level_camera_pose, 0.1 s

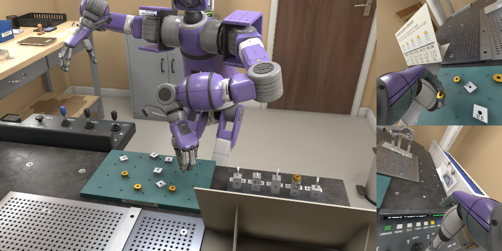R -409 422 1243, 0 100 0, -73 0 -68, 96, tips 15 -12 123, 21 106 124, 4 106 125, -13 107 122. L -24 626 877, -1 100 0, -51 -1 86, 14, tips 15 -33 124, 24 -63 125, 7 -62 125, -10 -41 57. Camera 695, -1 48 87, 100 1 0
R398606561500600500427500432096t500500500i500500500m500500500r500500500 L494656469499600500449499586014t500500500i500500500m500500500r500500500

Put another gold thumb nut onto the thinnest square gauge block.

L505652466500600500441500581000t502487497i499506498m499506498r500500499
